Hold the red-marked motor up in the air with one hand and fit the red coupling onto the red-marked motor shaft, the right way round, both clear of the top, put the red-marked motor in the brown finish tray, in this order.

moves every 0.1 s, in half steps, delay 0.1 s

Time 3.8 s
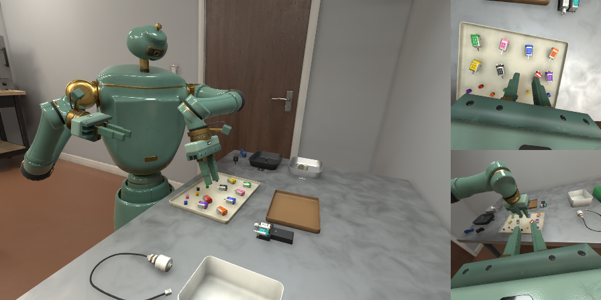C518 R431544410596523487486504401022e335585440 L493577406528594482446500416027e508523481

L490512482501526504500
L492516484501528502500
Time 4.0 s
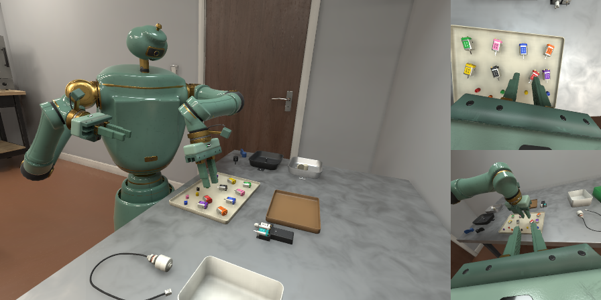C518 R431544410596523487486504401022e335585440 L492579403525595480438500422027e508524481

L495522485501530504500
L498528488501526504500
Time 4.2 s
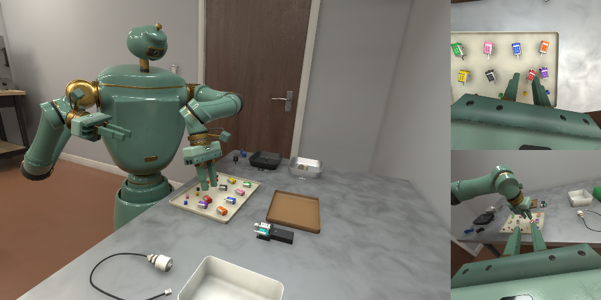C518 R431544410596523487486504401022e335585440 L492581402522595479429500429027e507526481

L499530490501520502500
L500526494
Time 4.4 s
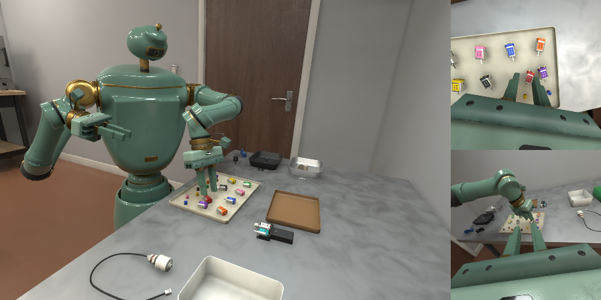C518 R431544410596523487486504401022e335585440 L492585400519596478424500435027e507528481

L501520497500502500500
L504512499
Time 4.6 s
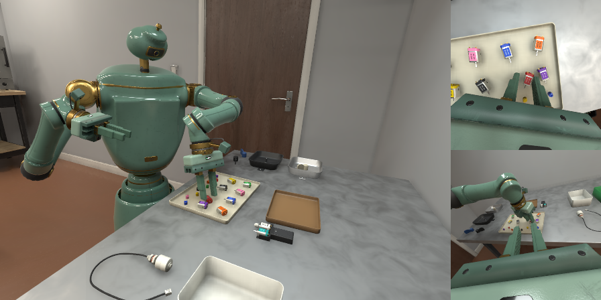C518 R431544410596523487486504401022e335585440 L492587400519596478423500436027e507529480

hold
hold
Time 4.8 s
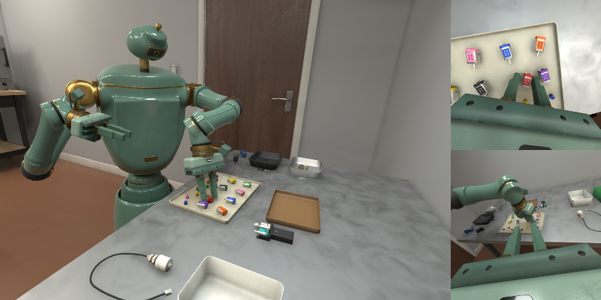C518 R431544410596523487486504401022e335585440 L492588400519596478423500436027e506530480

L499498503
L499498503500500500473
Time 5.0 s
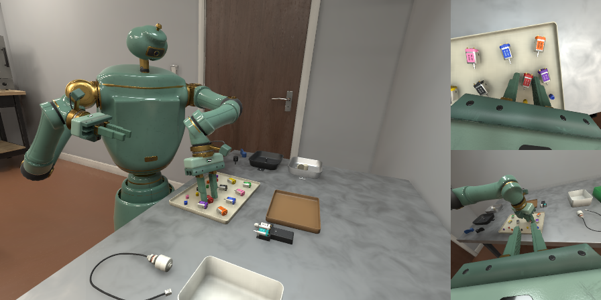C518 R431544410596523487486504401022e335585440 L492588400519596478423500436027e507530480

hold
hold
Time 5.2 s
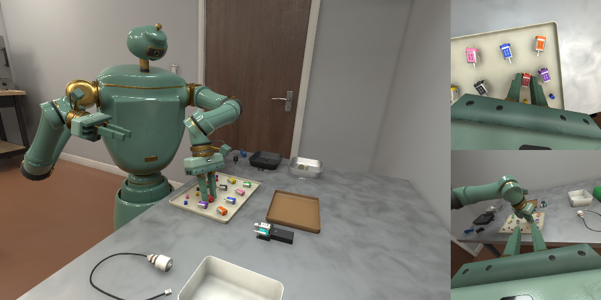C518 R431544410596523487486504401022e335585440 L492588400519596478423500436019e507530480

hold
L500496500
L497478503501498502500
R501500502 L496460506501494508500
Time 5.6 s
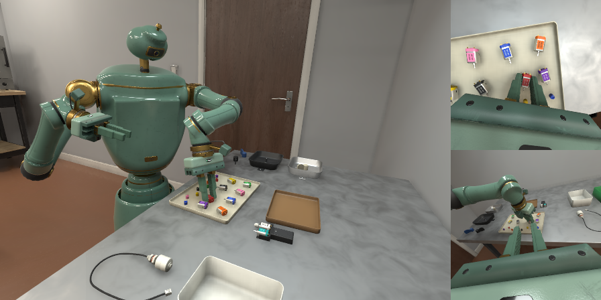C518 R431544410596523487486504401022e335585440 L492587400518596478423500436019e507529480

R513504500503500501500 L496458506502486516500
R528510495504502505500 L496462506505480526500
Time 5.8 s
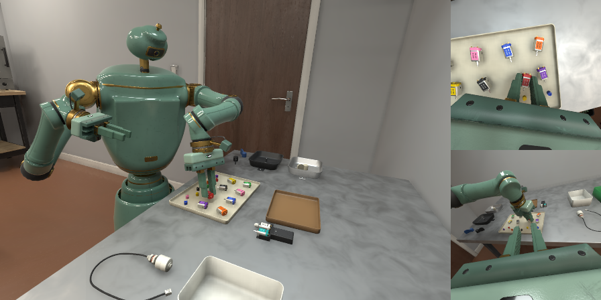C518 R432544410596523487486504401022e336585439 L492582401515596478426497433019e508527481

R544516491507502508500 L495466504506478530500
R557518493512502511500 L492468503504478530500
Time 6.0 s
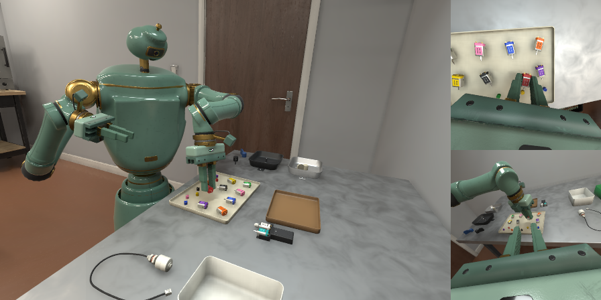C518 R436546409596526487485505401022e340584437 L491578401507598481432490427019e508526481

R562520495515504512500 L492468501504476528500
R563522497515504512500 L492468501504476528500
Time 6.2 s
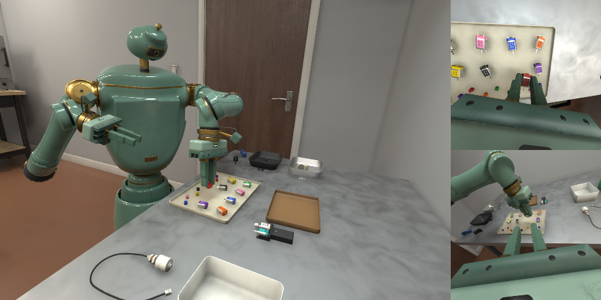C518 R443548409594531488484510402022e345583433 L490575401497598482440484421019e508525481

R561522500515502512500e559494479 L489468500504478530500
R563520503515502512500 L491468499506478530500
